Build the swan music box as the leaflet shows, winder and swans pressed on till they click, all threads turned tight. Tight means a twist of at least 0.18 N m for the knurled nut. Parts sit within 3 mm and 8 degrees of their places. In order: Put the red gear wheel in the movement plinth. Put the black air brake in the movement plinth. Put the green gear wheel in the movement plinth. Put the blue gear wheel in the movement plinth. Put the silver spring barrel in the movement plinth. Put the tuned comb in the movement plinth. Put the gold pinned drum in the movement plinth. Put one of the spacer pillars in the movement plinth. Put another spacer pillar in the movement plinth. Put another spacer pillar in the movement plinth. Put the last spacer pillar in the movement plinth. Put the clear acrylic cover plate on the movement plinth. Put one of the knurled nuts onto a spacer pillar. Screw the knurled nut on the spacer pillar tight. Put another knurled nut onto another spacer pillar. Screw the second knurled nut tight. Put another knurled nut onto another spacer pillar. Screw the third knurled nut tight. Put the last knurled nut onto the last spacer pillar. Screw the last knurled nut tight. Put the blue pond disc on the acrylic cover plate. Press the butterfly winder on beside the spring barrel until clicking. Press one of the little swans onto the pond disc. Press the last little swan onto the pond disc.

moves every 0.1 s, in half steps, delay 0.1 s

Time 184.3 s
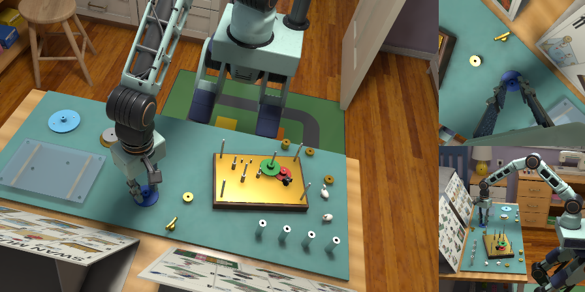C551 R472681358500600501430501429031e501563426

R500504500
hold
R500502500500500500469
hold
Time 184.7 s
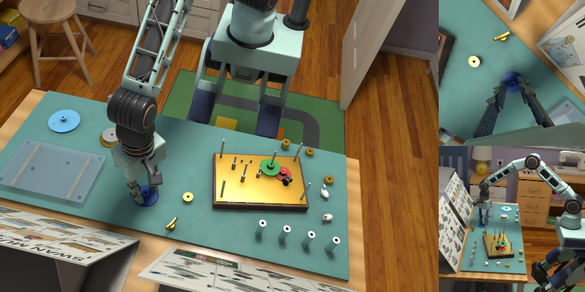C551 R472682358500600501430501429031e501564425

hold
hold
hold
hold
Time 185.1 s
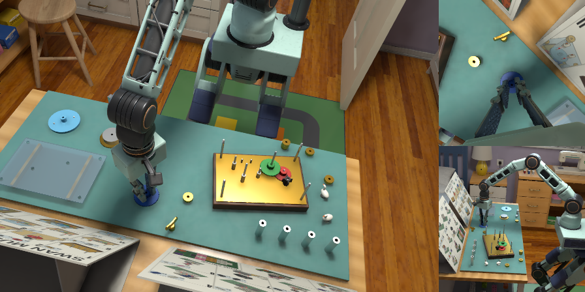C551 R472683358500600501430501429016e501564425

hold
hold
R502478501500502500500
R511456502500506500500
R532442507500514500500
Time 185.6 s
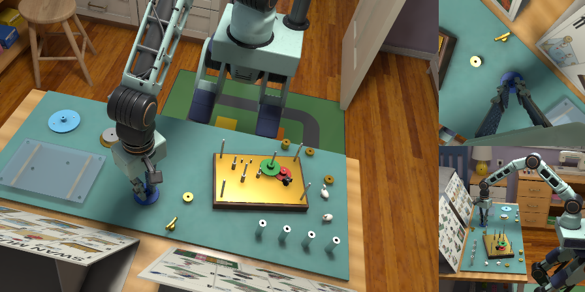C551 R472679359500600501429500430016e501563426

R556442511500524500500
R580446516500534500500
R593452519502540500500
R599456519502544500500
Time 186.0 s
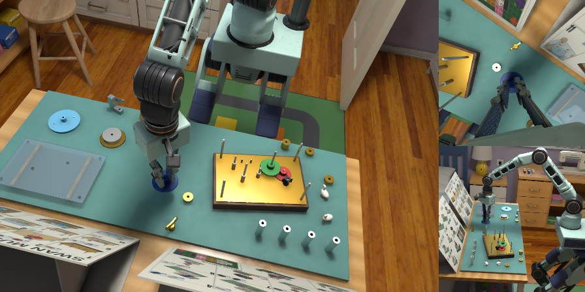C551 R484669361500600500418500443016e510553431

R599456519502544500500
R599456519502542500500
R601454519501544498500
R599456519501544498500
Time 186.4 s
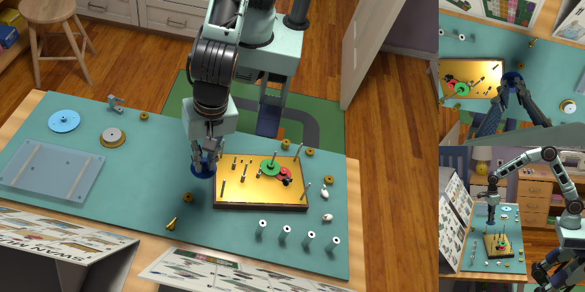C551 R509657365499600500403499477016e524544438

R597458520502542500500
R599458519502542500500
R595466520500542500500
R578496516500536498500
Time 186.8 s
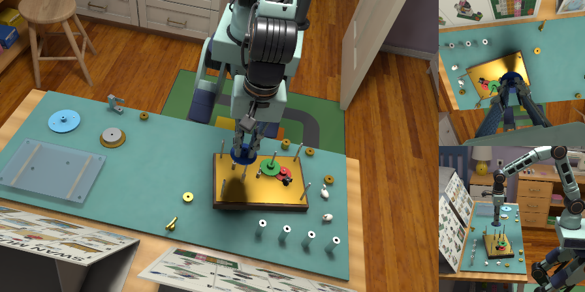C551 R530648369499600500400499509016e535538446

R558530511501526498500
R532556503501514498500
R513564501
R502554501
